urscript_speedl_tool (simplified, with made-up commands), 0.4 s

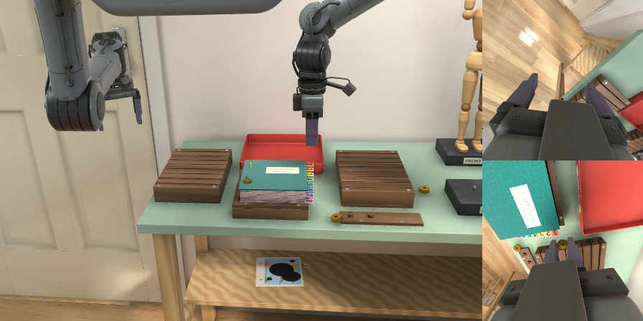R 158 467 1106, 1 100 1, 11 -1 99, 21. L -351 452 1235, 0 100 0, 92 0 39, 94. Base. Camera 599, -2 43 90, 100 4 0

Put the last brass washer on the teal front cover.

right: speedl(in_tool([0.257, -0.073, -0.020, 0.00, 0.00, 0.00]), a=5)
right: rq_move(254)
left: speedl(in_tool([0.000, 0.000, 0.000, 0.00, 0.00, 0.00]), a=5)
left: rq_move(0)
set_base([0.000, 0.000, 0.000])
